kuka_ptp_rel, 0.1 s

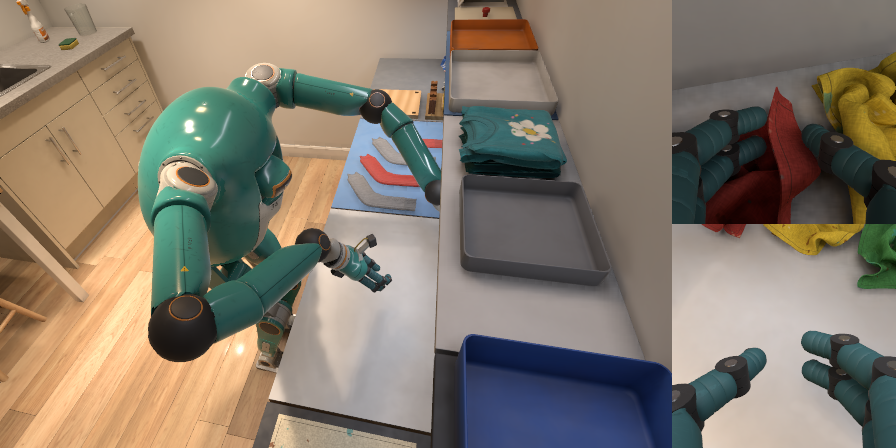R joints 81 86 -79 138 -139 44 -32, 457 -175 131, 53 37 -76, 57 -82 1, 24, tips 0 -21 145, 12 20 146, -12 20 147. L joints 101 27 -109 56 -134 25 -10, 749 35 30, 71 -20 -67, -27 -96 0, 24, tips 0 21 145, 12 -20 147, -12 -20 146. Torso joints 431. Base. Camera 526 -729 877, -20 67 -71, 97 22 -7

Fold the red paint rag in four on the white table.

R: GRIP(24.4)
L: PTP_REL {A1 -0.11, A2 -0.27, A3 -0.08, A4 -0.58, A5 0.39, A6 -0.26, A7 -0.38}
L: GRIP(24.4)
